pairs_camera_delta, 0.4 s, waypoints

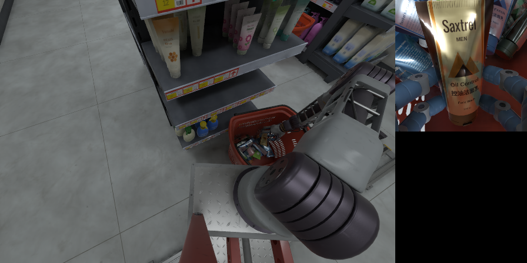R 502 30 981, -30 33 89, -86 -50 -11, 45, tips 18 -30 146, 18 31 147, -18 28 146, -18 -26 145. Base. Camera 1104, 0 -44 -90

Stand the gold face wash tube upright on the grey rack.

position x=-15 y=-48 z=-128 rotation rx=-0.5 ry=-3.9 rz=+25.4 grip=-15 thumb thumb_x=+0 thumb_y=+14 thumb_z=-4 index index_x=+0 index_y=-22 index_z=-6 middle middle_x=+0 middle_y=-17 middle_z=-5 ring ring_x=+0 ring_y=+15 ring_z=-5 | base forward=+0 left=+0 turn_left=+0.0
